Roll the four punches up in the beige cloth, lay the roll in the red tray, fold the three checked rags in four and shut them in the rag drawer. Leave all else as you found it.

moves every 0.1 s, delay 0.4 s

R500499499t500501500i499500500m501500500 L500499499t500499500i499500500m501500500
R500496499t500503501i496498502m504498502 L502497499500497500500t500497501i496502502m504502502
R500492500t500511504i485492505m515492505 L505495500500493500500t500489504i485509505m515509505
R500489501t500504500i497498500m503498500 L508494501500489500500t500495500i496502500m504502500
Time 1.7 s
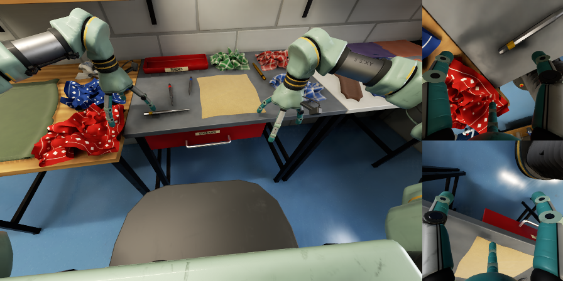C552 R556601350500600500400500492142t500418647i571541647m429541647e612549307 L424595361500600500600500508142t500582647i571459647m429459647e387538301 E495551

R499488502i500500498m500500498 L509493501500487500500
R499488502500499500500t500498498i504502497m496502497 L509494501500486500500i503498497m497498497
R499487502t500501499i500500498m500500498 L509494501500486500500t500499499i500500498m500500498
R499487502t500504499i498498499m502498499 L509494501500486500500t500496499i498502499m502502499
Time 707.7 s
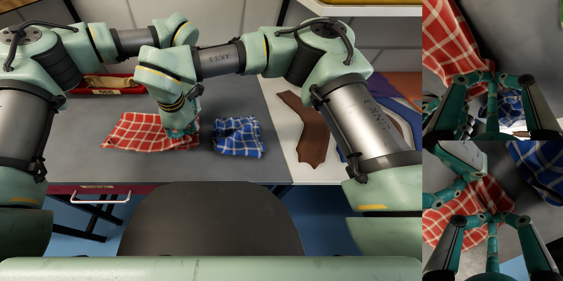C552 R479596337502597526532524408002t500490643i507504643m493504642e548534326 L482598359499599488518512598002t500509643i508495642m493496641e426536326 E500552

L501495500
hold
R501499498
hold
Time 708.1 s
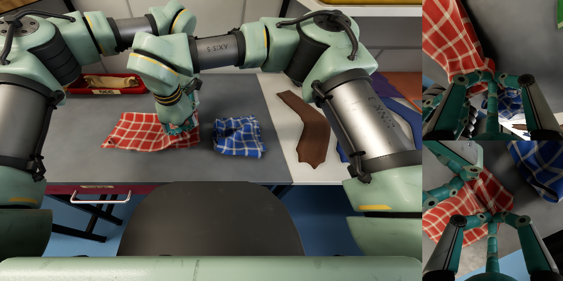C552 R479593337502597524532523408002t500490643i507504643m493504642e547532326 L481594360499599483518517597002t500509643i508495642m493496641e427533325 E500552

R501501499499502500500 L501500500500500499500
R502506501497506501500 L502504501498499499500
R503510503495509502500 L502508501496499499500
R504513505494512502500 L503510501495499499500
R505514505494513502500 L503511501494499499500
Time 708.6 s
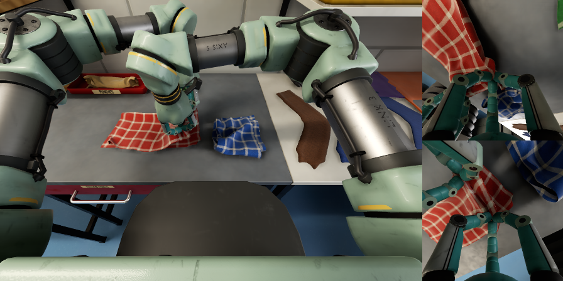C552 R479593337502597524531523408002t500490643i507504643m493504642e547532326 L481593359498598482518518597002t500509643i508495642m493496641e428533325 E500552

R505514505494513502500 L504511500494499498500t500481488
R505514505494513503500 L503511500494498498500
R504514505494513503500 L503511500494498498500
R504514506494513503500 L503511500494498499500
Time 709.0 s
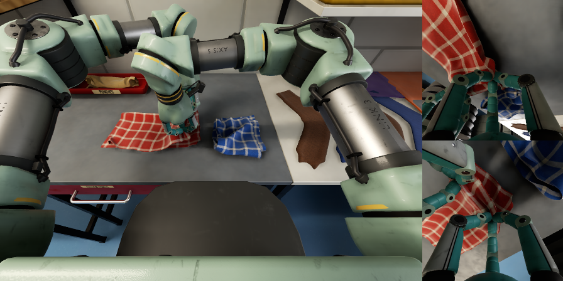C552 R480597338503598518520518404002t500490643i507504643m493504642e548536327 L482597360500597477517522596002t500509643i508496642m493496641e429536326 E500552

R504514506494513502500 L503512500494499499500
R504511505495510502500 L503509500496499499500
L502505499
R501502501499503501500
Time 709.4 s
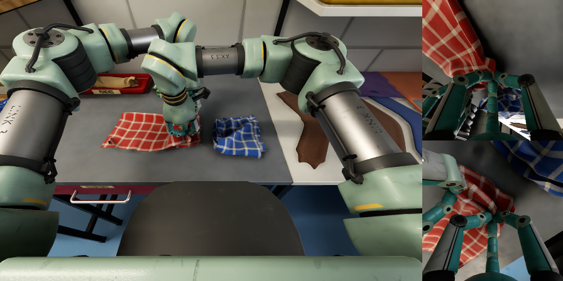C552 R481602340502599511505511401002t500490643i507504643m493504642e550542328 L483601360503595470516529594002t500509643i508496642m493496641e432539327 E500552

hold
hold
R501499499
Ri475486479m525486480
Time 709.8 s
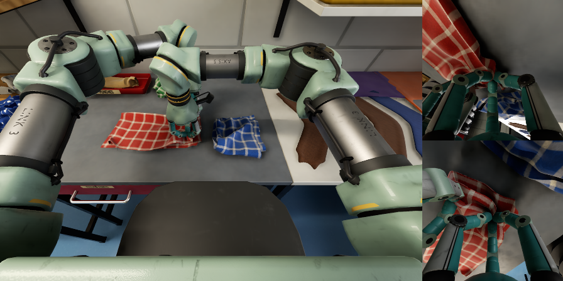C552 R481605341501600507496507400002t500490643i507504643m493504642e551545328 L483603360504594467516532593002t500509643i508496642m493496641e434541328 E500552

R501499498500501500500t500513493i482490487m518490488
R500498498499502500500t500500499i498499498m503499499
R500497498498502500500t500491503i509506503m491506503
R500497498498502500500t500489504i511507504m489507504
R501496498498502501500t500487504i513508504m486509504
R501496497t500493501i508504502m492505502 Lm523513481
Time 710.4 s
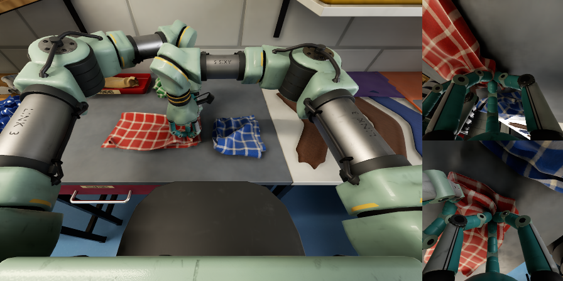C552 R481605341501600507495507400002t500489643i508504643m492504643e551546328 L483603360504594467515532593002t500509643i508496642m493496641e434542328 E500552

R501495496498501501500t500495500i505503500m495503500
R500495495
R500494494498500500500t500496500i504502500m496502500
R500494492498500500500t500496500i504502500
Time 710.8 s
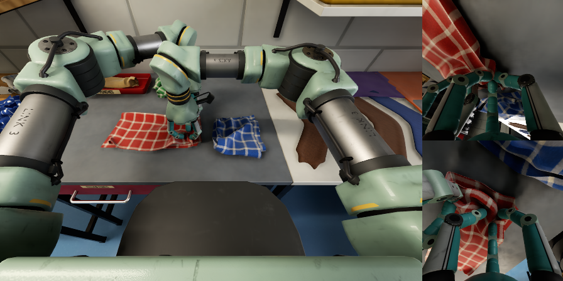C552 R481604341500600504492504400030t500476647i520511647m480512647e551546328 L483603360504594467515532593002t500509643i508496642m493496641e434542328 E500552

R500493490498500500500t500495500i505503500m495503500
R500493490498500500500
R501495492m498501500
R501497495
